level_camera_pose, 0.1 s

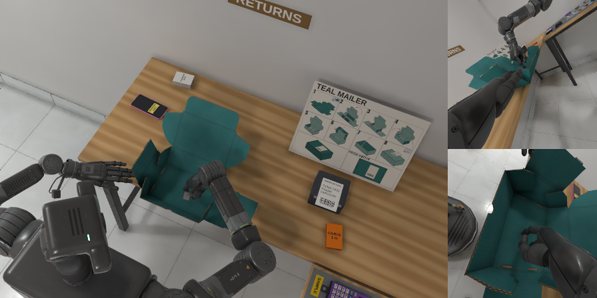R -6 1424 673, 25 94 -23, -68 34 65, 0, tips 33 78 95, 29 109 121, 5 40 64, -10 38 59, -22 38 55. L -332 1422 713, 37 93 2, -93 37 -6, 31, tips 56 -104 74, 26 -143 97, 5 -156 100, -17 -142 101, -40 -122 85. Base. Camera 2257, 4 85 53, 100 -5 0
R499856418525594477432534565000t500500500i500500500m500500500r500500500l500500500 L417856428537593502407537494031t500500500i500500500m500500500r500500500l500500500 B500500500

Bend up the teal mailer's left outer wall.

R499858417528593475433537564000i499498501r500499500 L409858420544590502410544491030t499501501m501500499r500497496
